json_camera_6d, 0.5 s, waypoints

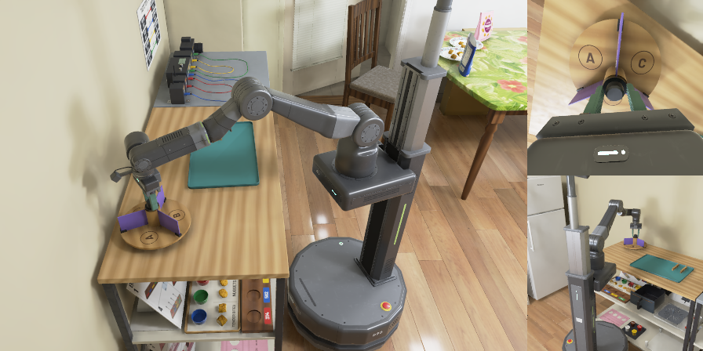R -373 88 1427, 1 78 63, -58 -51 64, 42. Base. Camera 1089, 0 -78 -63
{"arm": {"position": [-0.373, 0.088, 1.427], "rotation": [-0.815, 0.370, -0.446, -0.579, -0.506, 0.639], "gripper": 0.042}, "base": [0.000, 0.000, 0.000]}

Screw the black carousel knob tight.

{"arm": {"position": [-0.373, 0.087, 1.427], "rotation": [-0.401, 0.580, -0.709, -0.916, -0.241, 0.320], "gripper": 0.042}, "base": [0.000, 0.000, 0.000]}
